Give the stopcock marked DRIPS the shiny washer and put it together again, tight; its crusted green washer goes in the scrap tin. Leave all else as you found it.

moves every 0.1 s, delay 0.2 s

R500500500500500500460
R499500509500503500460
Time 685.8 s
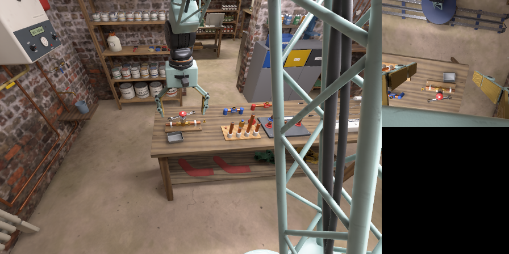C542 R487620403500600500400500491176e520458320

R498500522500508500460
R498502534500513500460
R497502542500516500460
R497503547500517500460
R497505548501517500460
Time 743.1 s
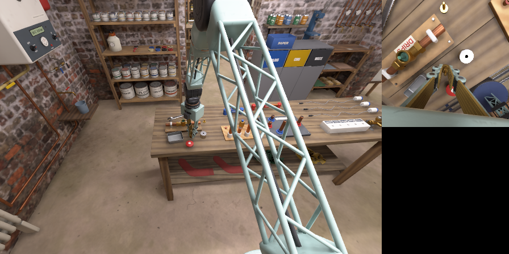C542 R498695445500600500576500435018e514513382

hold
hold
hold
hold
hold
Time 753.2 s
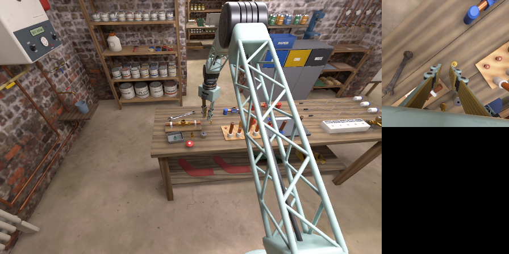C542 R527688484500600500576500435028e535528394

R516500496
R512500497
R508500498
R504500499
R501500500
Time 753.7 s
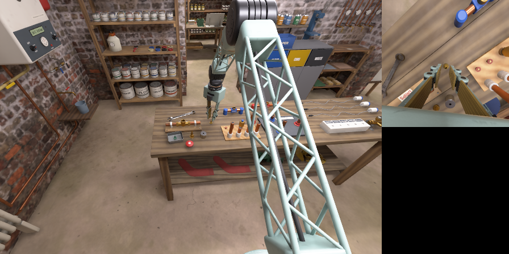C542 R535688482500600500576500435028e539526393

hold
hold
hold
R499508500
R498515500
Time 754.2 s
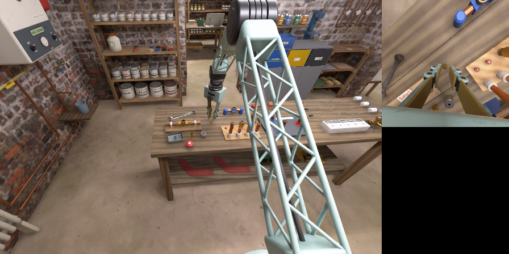C542 R535688482500600500576500435028e540526393

R498517500
R499512500
R500505500
hold
hold
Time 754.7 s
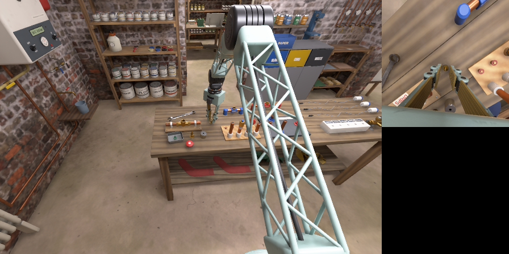C542 R535695482500600500576500435028e539530395

R500500500500500500472
hold
hold
hold
hold
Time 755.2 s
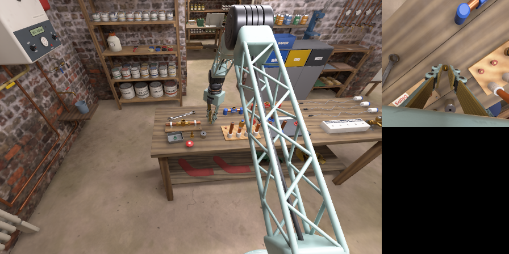C542 R535694482500600500576500435015e539530395

hold
hold
hold
R499486500
R497472500
R491461498
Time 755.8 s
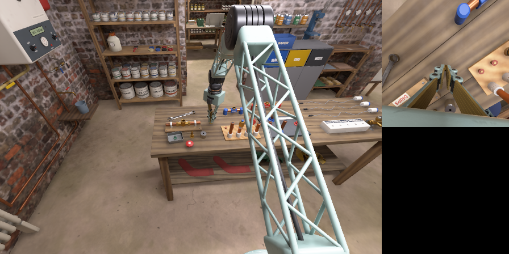C542 R534693482500600500576500435006e539528394

R483463496
R473465493
R465470491
R457478489
R452483489
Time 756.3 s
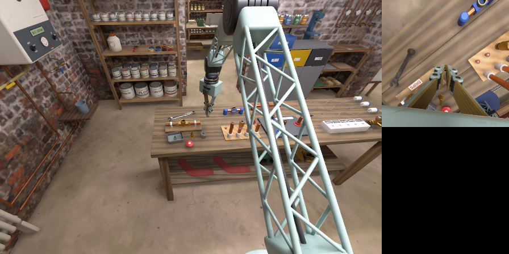C542 R523673479500600501576500435006e532515386

R449490488
R449494488
R449498488
R451503489
R461512491
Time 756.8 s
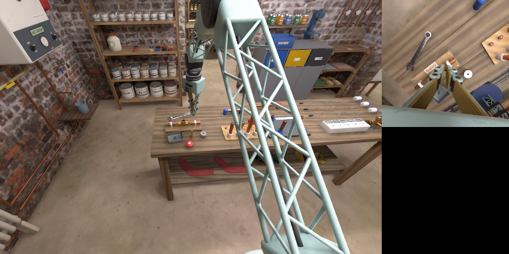C542 R498667473501600500576499435006e519511382

R474519494
R487518497
R497513499
R501506500
hold
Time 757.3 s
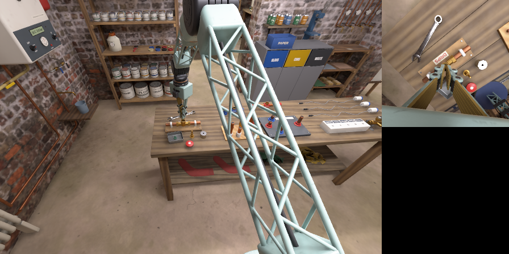C542 R482675469501600500576499435006e508516382

hold
hold
R500503500
R500507500
R500510500
R501510499
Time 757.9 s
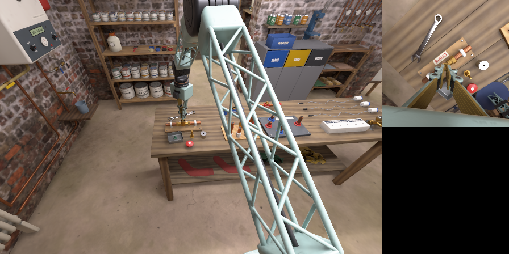C542 R483676470500600500576500435006e508516382

R501509500
R500507500
hold
hold
hold
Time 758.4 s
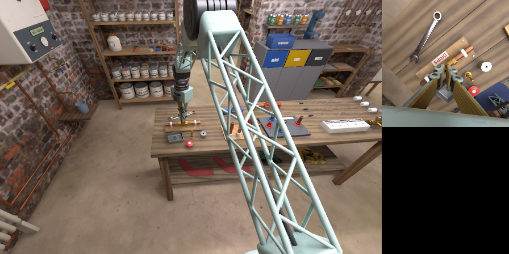C542 R483681470500600500576500435006e508519384

R500500500500500500518
hold
hold
hold
hold
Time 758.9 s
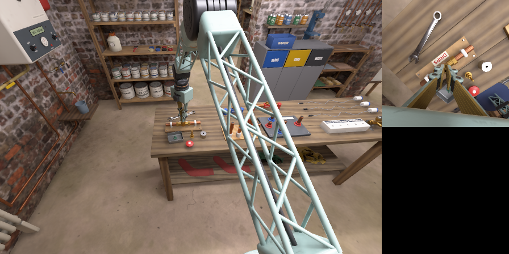C542 R483681470500600500576500435019e508519384

hold
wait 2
R500489500500500500510
R501479499
R506479491
R512488481
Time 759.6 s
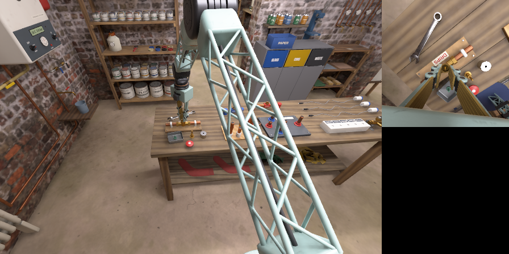C542 R483678469500600500576500435026e508518383

R520494469
R526496461
R526500459
R523502464
R515508477
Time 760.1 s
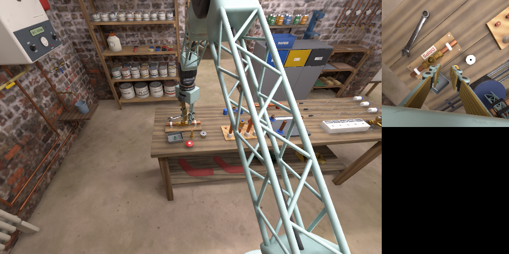C542 R494673452499600502576501435034e514502374

R508513488
R502515496
R501511499
R500506500
hold
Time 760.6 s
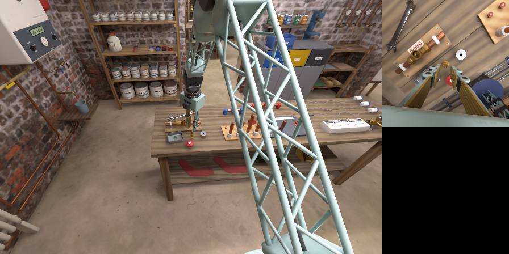C542 R498678445500600500576501435034e516501373

hold
hold
R500511500
R500523500
R500531501
R500531500
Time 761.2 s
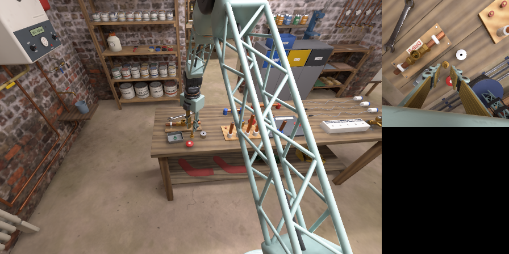C542 R498682446500600500576500435034e515505377

R500524500
R500516500
R500506500
hold
hold
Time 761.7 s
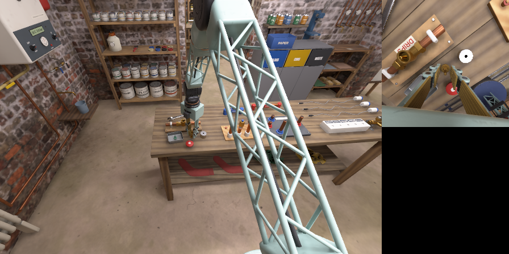C542 R498695446500600500576500435034e514513382

R500500500500500500466
hold
hold
hold
hold
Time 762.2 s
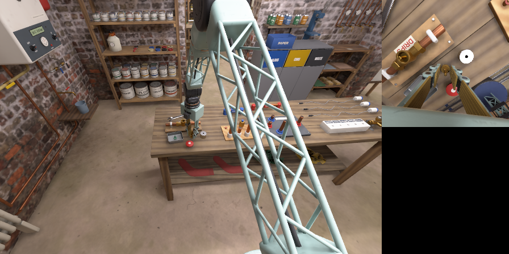C542 R498695446500600500576500435030e514513382

hold
hold
hold
R500488500500496500500
R500476500500492500500
